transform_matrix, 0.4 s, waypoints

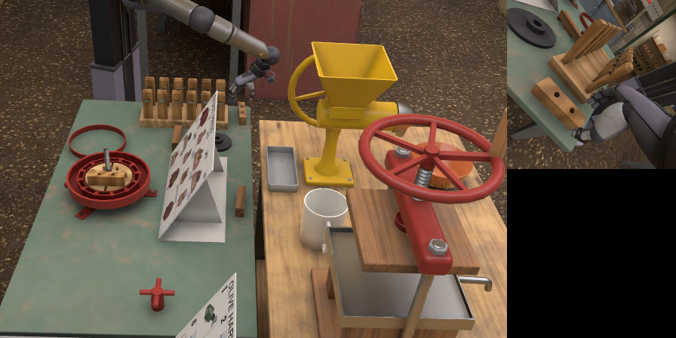R 479 -163 61, -1 0 -100, -95 -32 1, 49, tips 12 8 104, 20 70 105, 5 71 105, -8 34 55. Base. Camera 923 -2087 1225, -15 78 -60, 97 24 6
matrix: 0.319 -0.948 -0.007 0.479 -0.948 -0.319 0.002 -0.163 -0.004 0.006 -1.000 0.061; gripper: 0.049; thumb: 0.012 0.008 0.104; index: 0.020 0.070 0.105; middle: 0.005 0.071 0.105; ring: -0.008 0.034 0.055
base: 0.000 0.000 0.000

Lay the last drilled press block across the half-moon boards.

matrix: 0.319 -0.948 -0.001 0.479 -0.948 -0.319 -0.002 -0.163 0.001 0.002 -1.000 0.054; gripper: 0.047; thumb: 0.012 0.011 0.104; index: 0.020 0.069 0.105; middle: 0.005 0.070 0.105; ring: -0.008 0.033 0.055
